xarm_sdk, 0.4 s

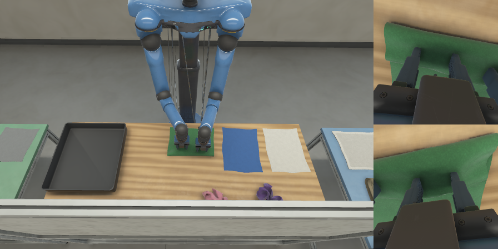R 482 -42 38, 0 0 -100, -1 -100 0, 50. L 498 92 39, 0 0 -100, -1 -100 0, 50. Base. Camera 1092 -19 1278, -54 1 -84, 0 100 1
right.set_servo_cartesian([481.6, -41.5, 38.4, 180.0, -0.2, -0.6])
right.set_gripper_position(448)
left.set_servo_cartesian([498.0, 92.0, 38.6, -179.9, 0.0, -0.3])
left.set_gripper_position(454)
base.move(0.0, 0.0, 0.0)

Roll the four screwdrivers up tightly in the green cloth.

right.set_servo_cartesian([476.6, -41.5, 35.1, 180.0, -0.1, -0.6])
left.set_servo_cartesian([493.6, 91.9, 36.3, -179.8, 0.1, -0.3])
base.move(-0.1, -0.1, 0.0)
